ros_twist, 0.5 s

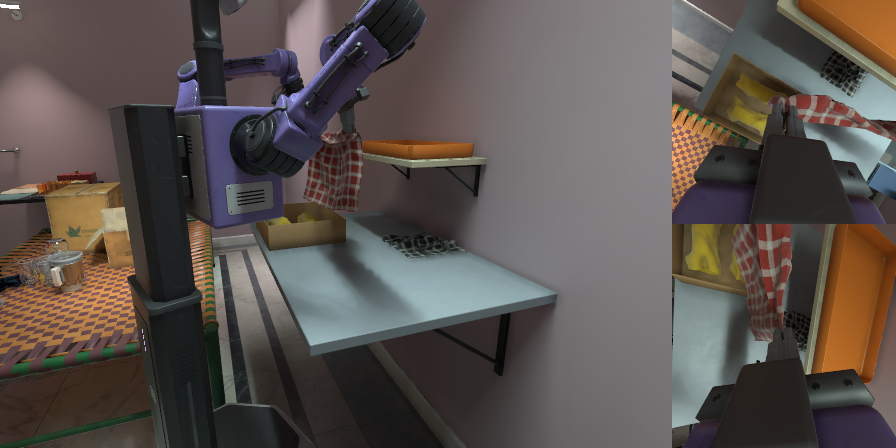R 421 -59 1191, 45 32 -84, 88 -1 47, 2. L 433 145 1193, 46 0 -89, 0 -100 0, 10. Base. Camera -297 -865 1191, 62 74 -26, 77 -64 -1

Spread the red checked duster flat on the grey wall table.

right_twist: {linear: {x: 0.000, y: -0.002, z: 0.003}, angular: {x: -0.01, y: -0.01, z: 0.00}}
right_gripper: {position: 0.002}
left_twist: {linear: {x: -0.001, y: -0.002, z: 0.003}, angular: {x: 0.00, y: -0.02, z: 0.01}}
left_gripper: {position: 0.001}
cmd_vel: {linear: {x: 0.000, y: 0.000}, angular: {z: 0.000}}
